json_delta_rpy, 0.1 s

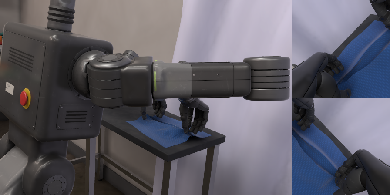R 449 -121 35, 0 0 -100, 98 20 0, 0, tips 16 37 123, 21 50 125, 5 49 124, -12 47 122, -28 49 109. L 456 62 26, 1 0 -100, -98 22 -1, 49, tips 15 -15 125, 21 -79 125, 4 -79 125, -13 -79 121, -28 -80 109. Base. Camera -380 -809 445, 65 71 -28, 75 -66 7

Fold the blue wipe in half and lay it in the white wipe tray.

{"left": {"position": {"x": -0.3, "y": -0.2, "z": -1.6}, "grip": 0.50}}
